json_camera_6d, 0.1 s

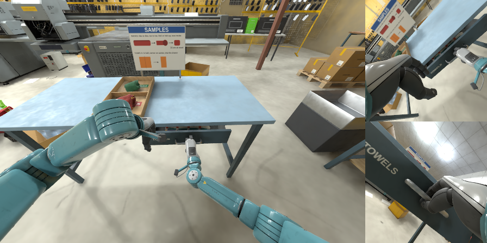R 34 116 699, -2 -11 99, -2 -99 -12, 0, tips 13 44 122, 21 49 124, 5 49 122. L -118 73 448, -1 74 67, 2 67 -74, 45, tips 15 -16 124, 21 -77 125, 4 -77 125. Base. Head 0 42. Camera 1278, 0 -74 -67
{"right": {"position": [0.034, 0.116, 0.699], "rotation": [-1.000, 0.025, -0.017, -0.023, -0.993, -0.115], "gripper": 0.000, "thumb": [0.013, 0.044, 0.122], "index": [0.021, 0.049, 0.124], "middle": [0.005, 0.049, 0.122]}, "left": {"position": [-0.118, 0.073, 0.448], "rotation": [1.000, -0.008, 0.017, 0.018, 0.672, -0.740], "gripper": 0.045, "thumb": [0.015, -0.016, 0.124], "index": [0.021, -0.077, 0.125], "middle": [0.004, -0.077, 0.125]}, "base": [0.000, 0.000, 0.000], "head": [-0.001, 0.735]}

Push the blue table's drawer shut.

{"right": {"position": [0.035, 0.103, 0.705], "rotation": [-1.000, 0.021, -0.017, -0.019, -0.993, -0.112], "gripper": 0.000, "thumb": [0.019, 0.073, 0.107], "index": [0.019, 0.032, 0.114], "middle": [0.005, 0.045, 0.119]}, "left": {"position": [-0.118, 0.073, 0.448], "rotation": [1.000, -0.009, 0.017, 0.018, 0.672, -0.741], "gripper": 0.045, "thumb": [0.015, -0.016, 0.124], "index": [0.022, -0.077, 0.125], "middle": [0.004, -0.077, 0.125]}, "base": [0.000, 0.000, 0.000], "head": [0.001, 0.733]}
